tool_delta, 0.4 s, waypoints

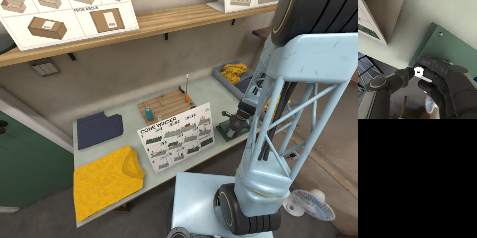R 332 735 427, 0 100 1, 64 -1 77, 17, tips 0 -18 175, 30 12 176, 0 23 179, -30 13 176. Base. Camera 1596, 0 81 59, 100 0 0

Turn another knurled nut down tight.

R501501501499498597485t500503499i500502501m500489497r500502501 B500500500
